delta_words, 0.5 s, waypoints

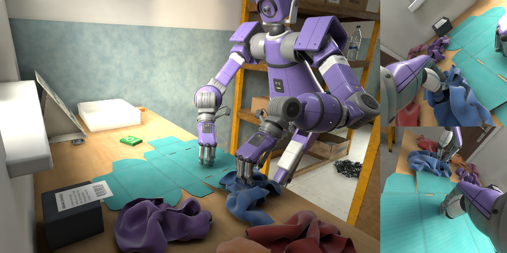R 77 398 768, 0 100 -1, -3 -1 -100, 0, tips 14 46 123, 21 51 125, 4 49 125, -13 51 122. L 164 361 601, 0 100 1, 84 0 54, 0, tips 15 -40 125, 20 -54 126, 3 -51 125, -12 -47 122. Base. Camera 1155, 1 33 94, 100 -2 0

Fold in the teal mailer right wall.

R down 1 tipaway 1t505525486i498482491m500493496r500500500 L left 1 up 2 away 2 ccw 1t504466483i499522490m501509495r500499500 B500501500
